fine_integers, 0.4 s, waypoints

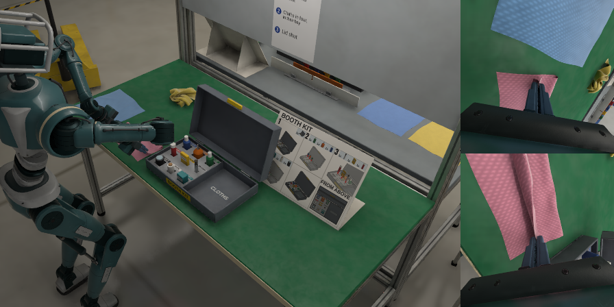R 396 -117 825, 56 0 -83, 83 -2 56, 2. L 407 102 825, 56 2 -83, 83 2 56, 2. Base. Camera -400 -1443 2094, 54 54 -65, 71 -70 1
39577,-11653,82517,19069,18713,5805,204,40684,10220,82459,18579,19113,5923,201,0,0,0

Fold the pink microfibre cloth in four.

39523,-11682,82263,18972,18614,5882,247,40650,10244,82189,18553,18921,6035,294,13,-6,-6
